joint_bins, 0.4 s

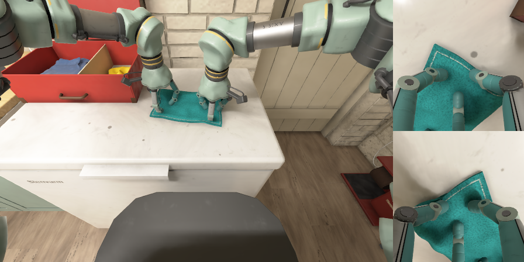R joints 113 17 -112 95 -104 85 119, 537 -52 21, 18 0 -98, -34 94 -6, 34, tips 0 -26 146, 21 12 146, -22 12 147. L joints 115 20 -123 81 -85 82 76, 573 118 19, 3 -4 -100, 64 77 -1, 37, tips 0 27 147, 23 -13 146, -23 -13 146. Torso joints 216. Base. Head 0 48. Camera 104 0 400, 67 0 -75, 0 -100 0

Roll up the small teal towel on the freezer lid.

129 128 127 131 125 127 132 0 128 149 118 103 114 112 153 113 111 128 128 128 129 128 128 129 0 128 108 118 105 142 114 151 141 114 128 128 128 128 128 128
